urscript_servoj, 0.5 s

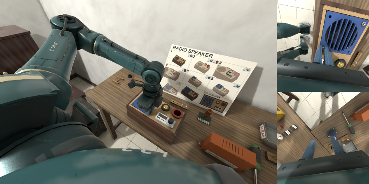R joints 118 90 -97 114 -81 108 -133, 334 -435 1063, 1 0 -100, 36 93 1, 49. L joints 105 50 -116 128 90 -73 -16, 346 180 915, -1 -1 -100, 100 -3 -1, 8. Torso joints 390. Base. Head 37 45. Camera 94 49 1320, 56 43 -71, 61 -80 0
servoj([2.0594, 1.5720, -1.7009, 1.9890, -1.4197, 1.8895, -2.3275]) # right
rq_move(142) # right
servoj([1.8293, 0.8701, -2.0213, 2.2274, 1.5651, -1.2673, -0.2813]) # left
rq_move(237) # left
set_torso([0.390])
set_base([0.000, 0.000, 0.0000])
set_head([0.6507, 0.7861])

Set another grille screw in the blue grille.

servoj([2.0603, 1.5715, -1.7000, 1.9881, -1.4189, 1.8911, -2.3277]) # right
servoj([1.8490, 0.8877, -2.0430, 2.2618, 1.5414, -1.2538, -1.4557]) # left
rq_move(255) # left
set_base([0.000, 0.000, 0.0001])
